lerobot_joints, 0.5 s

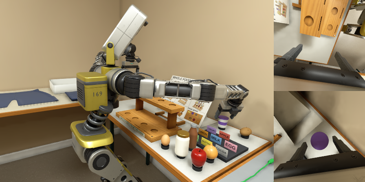R joints 87 37 -96 39 -59 69 -64, 638 -306 84, 25 43 -87, 86 -50 0, 86. L joints 119 64 -85 129 -59 105 -21, 290 230 261, -1 0 -100, -100 1 1, 110. Torso joints 336. Base. Camera -331 -823 462, 53 81 -24, 84 -54 3
{"right_j1.pos": 87.1, "right_j2.pos": 37.0, "right_j3.pos": -95.5, "right_j4.pos": 39.1, "right_j5.pos": -59.0, "right_j6.pos": 68.9, "right_j7.pos": -64.3, "right_grip.pos": 78, "left_j1.pos": 119.4, "left_j2.pos": 64.2, "left_j3.pos": -85.4, "left_j4.pos": 128.9, "left_j5.pos": -59.4, "left_j6.pos": 105.4, "left_j7.pos": -20.9, "left_grip.pos": 100, "t1.pos": 336.4, "forward.pos": 0.0, "left.pos": 0.0, "turn_left.pos": 0.0}

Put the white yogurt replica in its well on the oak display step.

{"right_j1.pos": 84.8, "right_j2.pos": 34.1, "right_j3.pos": -94.9, "right_j4.pos": 35.4, "right_j5.pos": -58.6, "right_j6.pos": 67.6, "right_j7.pos": -65.7, "right_grip.pos": 78, "left_j1.pos": 119.3, "left_j2.pos": 64.2, "left_j3.pos": -85.4, "left_j4.pos": 128.8, "left_j5.pos": -59.5, "left_j6.pos": 105.4, "left_j7.pos": -20.9, "left_grip.pos": 100, "t1.pos": 336.4, "forward.pos": -0.2, "left.pos": -0.1, "turn_left.pos": 0.0}
